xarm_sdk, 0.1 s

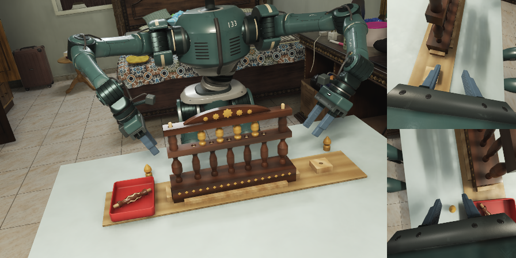R 499 -292 110, 1 43 -90, 100 7 5, 49. L 560 181 115, 1 -62 -79, -100 0 -1, 52. Base. Camera 1441 -247 623, -89 8 -45, 14 98 -11
right.set_servo_cartesian([499.4, -292.4, 109.9, 177.0, -25.4, 95.1])
right.set_gripper_position(381)
left.set_servo_cartesian([559.6, 180.8, 115.4, -179.3, -38.2, -90.4])
left.set_gripper_position(399)
base.move(0.0, 0.0, 0.0)

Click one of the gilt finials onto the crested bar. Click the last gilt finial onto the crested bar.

right.set_servo_cartesian([493.4, -313.8, 85.6, 178.8, -16.5, 92.0])
left.set_servo_cartesian([542.1, 207.4, 101.5, -179.7, -28.7, -90.2])
base.move(-0.1, 0.1, 0.0)
